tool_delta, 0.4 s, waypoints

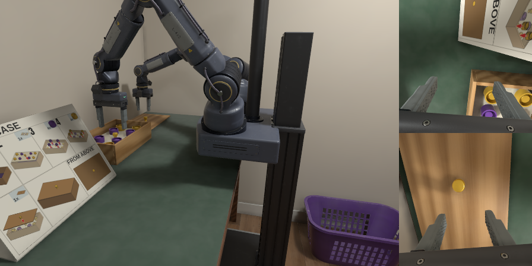R -332 363 1538, 1 100 -1, 97 -1 -23, 57. L -315 280 919, 1 100 0, -97 1 23, 82. Base. Camera 464, 1 32 95, 100 -2 0

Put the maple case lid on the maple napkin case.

R536489525500500500502 L510489498499500500500 B500500500
